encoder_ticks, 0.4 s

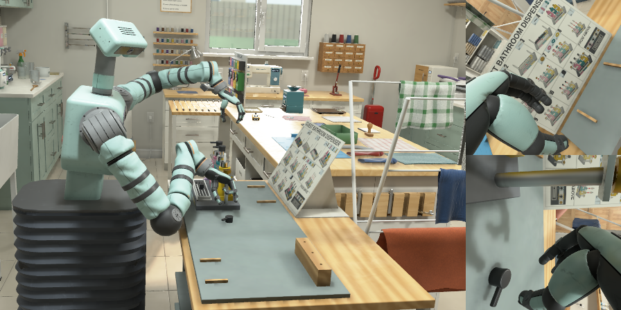R joints 38 15 -47 121 46 -160 85, 436 -108 77, 20 -62 -76, 97 24 5, 26, tips 12 13 104, 13 66 106, 6 36 62. L joints 76 85 -47 115 110 -83 56, 497 261 273, 0 0 -100, -94 34 0, 39, tips 13 -13 104, 20 -65 105, 5 -65 105. Torso joints 247. Base. Camera 164 -1729 631, 17 96 -24, 99 -16 5
2480,2220,1511,3427,2574,233,3013,26,12,13,104,13,66,106,6,36,62,2912,3019,1515,3353,3295,1106,2683,39,13,-13,104,20,-65,105,5,-65,105,247,0,0,2048

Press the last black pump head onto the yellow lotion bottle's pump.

2440,2206,1733,3526,2721,238,2955,26,12,13,104,13,66,105,6,36,62,2909,3018,1515,3353,3292,1108,2682,40,13,-13,104,20,-65,105,5,-65,105,247,0,0,2048
